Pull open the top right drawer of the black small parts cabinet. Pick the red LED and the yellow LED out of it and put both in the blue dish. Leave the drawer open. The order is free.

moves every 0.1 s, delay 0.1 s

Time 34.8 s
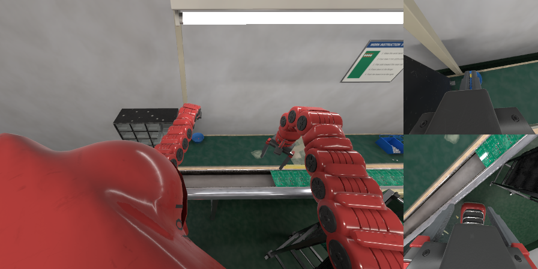C546 R580646345500600500571500430080e575574296 L491668451505577564600500492004e476612358

R500534498e500532502 L500534498e500531502
R500534498e500532502 L500533498e500531502
R500530498e500531502 L500530498e500529502
R500527498e500529502 L500527499e500528502
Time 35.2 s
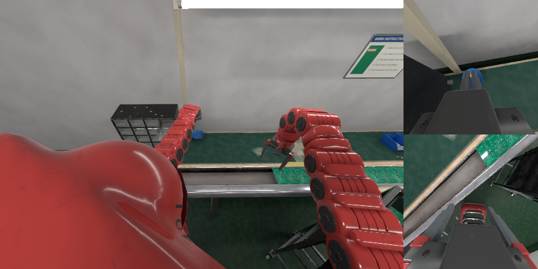C546 R580648345500600500571500430080e575575296 L491670451505577564600500492004e476613358

R500528498e500530502 L500527499e500528502
R500529498e500529502 L500527498e500528502
R500528498e500529502 L500527498e500528502
R500529498e500529502 L500528498e500528502
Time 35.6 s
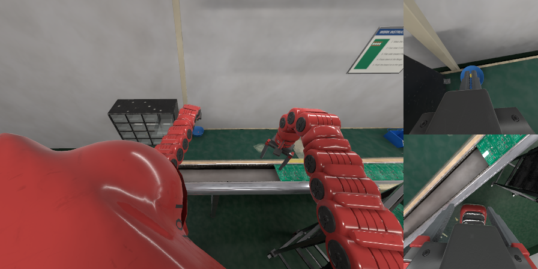C546 R580648345500600500571500430080e575576296 L491670451505577564600500492004e476613358

R500527498e500529502 L500527499e500528502
R500528498e500530502 L500528499e500528502
R500527498e500529502 L500527499e500528502
R500528498e500530502 L500527498e500528502
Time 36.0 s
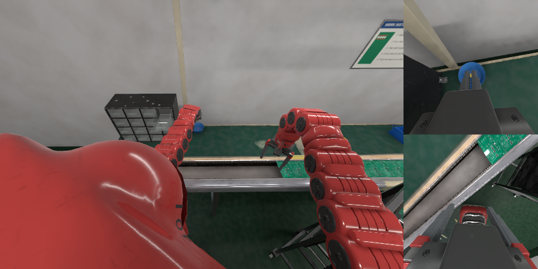C546 R580648345500600500571500430080e575575296 L491669451505577564600500492004e476613358

R500528498e500529502 L500527498e500528501
R500528498e500529502 L500527498e500528501
R499525498e500527502 L500524498e500526502
R499520499e500524502 L500519499e500523502
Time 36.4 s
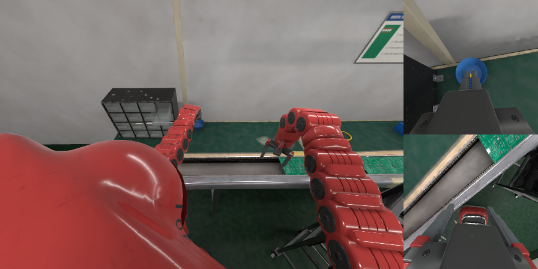C546 R580648345500600500571500430080e575575296 L491669451505577564600500492004e476613358

R500513499 L500512499
hold
R500501498 L500501498
hold
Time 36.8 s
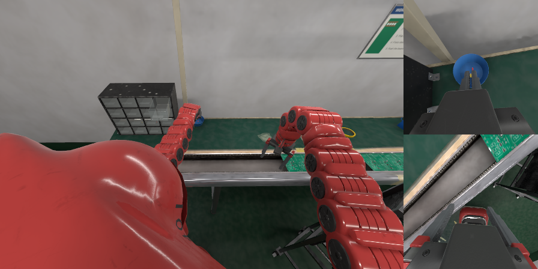C546 R580646346500600500571500430080e575574296 L491668451505577564600500492004e476612358

hold
hold
L500500499
L501508502500501500500
L501517505
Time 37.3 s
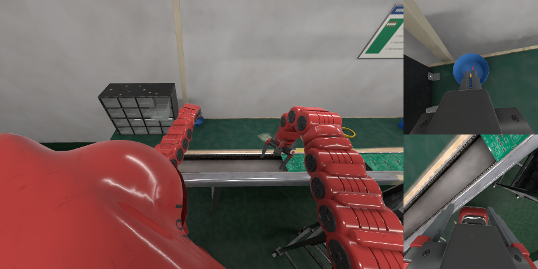C546 R580647345500600500571500430080e575575296 L491668451505577564600500492004e476612358

L501523507
L500524506
L499520505
L499516503
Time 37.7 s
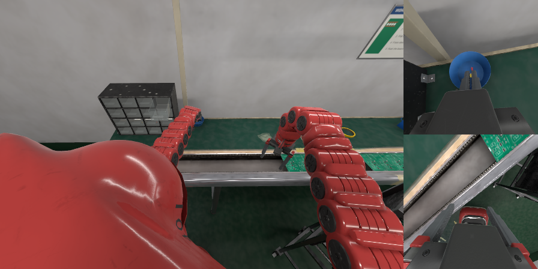C546 R580647345500600500571500430080e575575296 L491675454506577564600500491004e476610362

hold
hold
hold
L501498497
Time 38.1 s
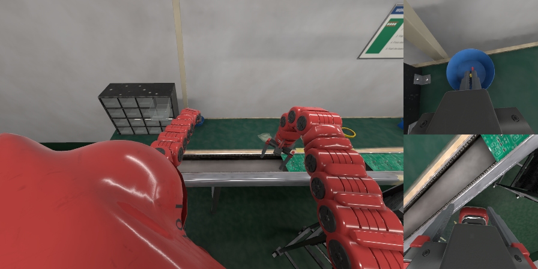C546 R580647345500600500571500430080e575575296 L491680455506577564600500491004e478609365

hold
hold
L500498498501500500511
hold
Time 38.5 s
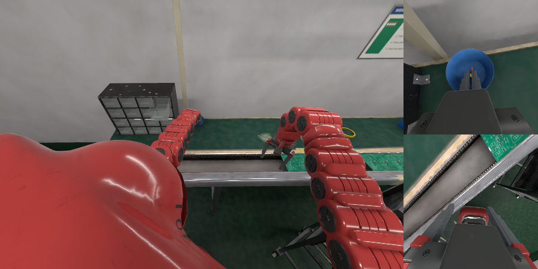C546 R580647345500600500571500430080e575575296 L491680455506577564600500491004e478610364

hold
L499498497500500500500
hold
hold
L499491497
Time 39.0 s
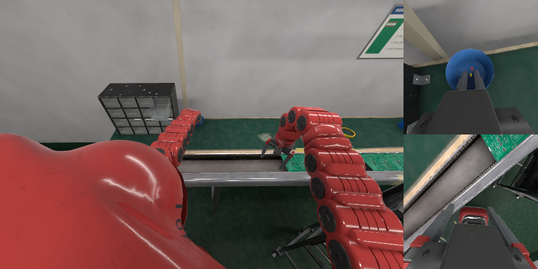C546 R580647345500600500571500430080e575575296 L491680455506576564600500491015e478610364

L499480494e493483499
L500463492500500500540e490466498
L501448488499500500540e489450497
Re499500502 L502440485497500500540e492448495
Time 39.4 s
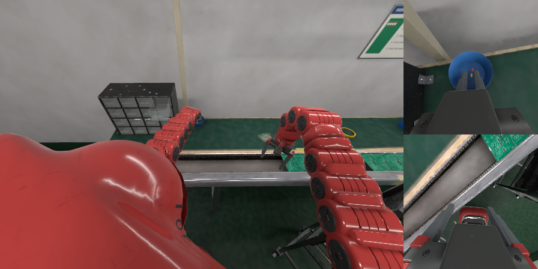C546 R580647345500600499571500430080e575575296 L491675454506576565600500491015e476604364

L503436487495500501540
L505443489494501501540
L507453492494501500537
R500499499 L506467495
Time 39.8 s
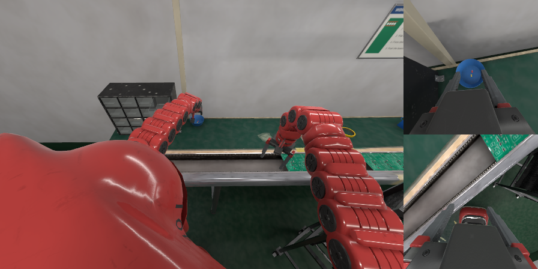C546 R580646346500600500571500430080e575574296 L492655451505579562600501491055e474587362

L504482496497500499500
hold
hold
L500497499
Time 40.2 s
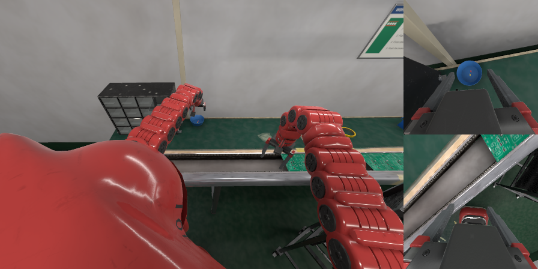C546 R580646346500600500571500430080e575574296 L493647449505581559600500491080e474583362

hold
L500498498
hold
hold
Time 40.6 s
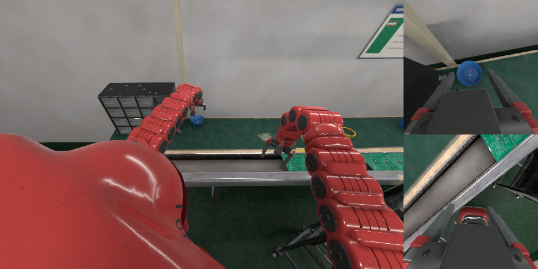C546 R580646345500600500571500430080e575574296 L493647450506581559600500491080e474583362

hold
hold
hold
hold
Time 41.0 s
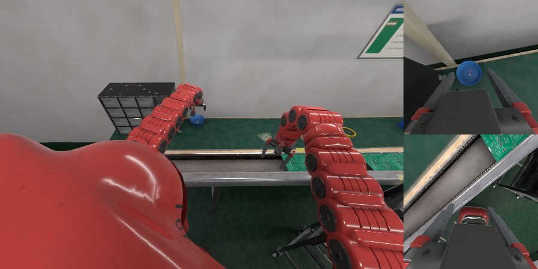C546 R580646345500600500571500430080e575574296 L493647449505581559600500491080e474583362

done
